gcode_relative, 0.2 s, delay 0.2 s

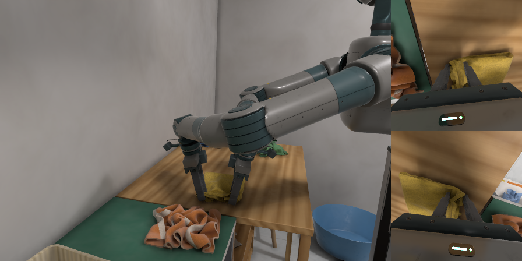R 481 186 779, 21 -14 -97, -12 98 -17, 43. L 591 192 779, -20 -15 -97, 15 -98 12, 44. Base. Camera 335 1135 1254, 28 -93 -24, -96 -29 1

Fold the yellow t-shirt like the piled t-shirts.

T1 G91 G1 X0.0 Y0.0 Z0.0 A0.0 B0.0 C0.0 S41.9
